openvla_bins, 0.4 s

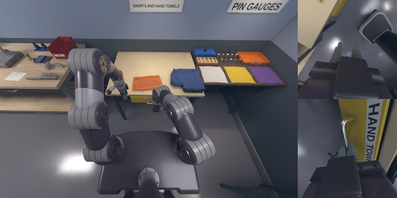R 58 47 1025, 0 -20 98, 0 -98 -20, 12. L -192 -23 780, 0 53 85, 50 74 -46, 34. Base. Head 0 58. Camera 1592, 0 -53 -85

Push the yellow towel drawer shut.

128 121 132 128 128 128 0 128 128 128 128 128 128 91 128 128 128 128 128
